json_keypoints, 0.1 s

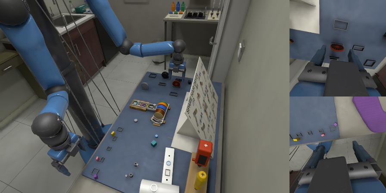R 290 -424 982, 0 0 -100, 0 -100 0, 94. L 543 264 929, 0 0 -100, -100 1 0, 74. Base. Camera 691 -586 1566, -31 67 -68, 93 35 -8
{"right": {"points": [290.0, -423.5, 1102.0, 289.9, -366.7, 981.9, 289.9, -480.7, 982.2]}, "left": {"points": [543.2, 264.5, 1048.7, 496.0, 264.9, 928.8, 589.6, 263.8, 928.5]}, "base": [0.0, 0.0, 0.000]}

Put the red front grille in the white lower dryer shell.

{"right": {"points": [290.0, -423.7, 1101.9, 289.9, -366.9, 981.8, 289.9, -480.9, 982.0]}, "left": {"points": [543.5, 263.5, 1026.4, 496.2, 263.9, 906.5, 589.9, 262.7, 906.2]}}
